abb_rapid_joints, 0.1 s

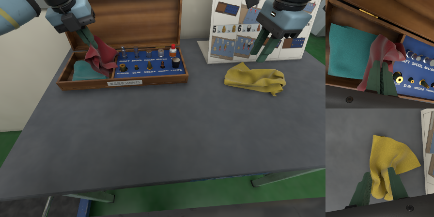R joints 139 46 -88 82 -83 103 -54, 592 -322 120, 0 -1 -100, 100 0 0, 31. L joints 130 25 -74 57 -93 94 42, 702 202 110, 16 -17 -97, 15 -97 19, 2. Torso joints 262. Base. Head -4 53. Camera 231 -5 353, 60 -4 -80, -7 -100 0
T_ROB_R: MoveAbsJ [139.3,46.4,-88.3,81.5,-82.7,102.7,-53.9], vmax, fine, tool0;
T_ROB_R: g_MoveTo 30.9;
T_ROB_L: MoveAbsJ [129.8,24.9,-74.1,56.8,-93.4,93.6,41.5], vmax, fine, tool0;
T_ROB_L: g_MoveTo 2.5;
Set_torso [261.7];
Set_base [0.0,0.0,0.0];
Set_head [-4.0,53.1];

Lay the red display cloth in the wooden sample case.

T_ROB_L: MoveAbsJ [127.1,28.8,-71.1,58.5,-90.1,91.0,37.7], vmax, fine, tool0;
T_ROB_L: g_MoveTo 2.8;
